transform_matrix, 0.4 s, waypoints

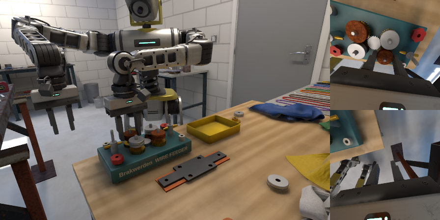R 487 -250 111, 0 0 -100, 51 -86 0, 33. L 497 -54 83, -1 1 -100, 51 -86 -1, 43. Base. Camera 1008 39 327, -95 3 -32, 5 100 -5
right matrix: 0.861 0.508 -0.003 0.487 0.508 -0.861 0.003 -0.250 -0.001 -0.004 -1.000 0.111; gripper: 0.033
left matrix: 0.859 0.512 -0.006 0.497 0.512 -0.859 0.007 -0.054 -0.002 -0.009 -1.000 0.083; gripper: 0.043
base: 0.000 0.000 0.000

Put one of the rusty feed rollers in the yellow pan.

right matrix: 0.861 0.508 -0.002 0.487 0.508 -0.861 0.003 -0.250 0.000 -0.003 -1.000 0.111
left matrix: 0.802 0.597 0.001 0.490 0.597 -0.802 0.002 -0.038 0.002 -0.001 -1.000 0.141; gripper: 0.033
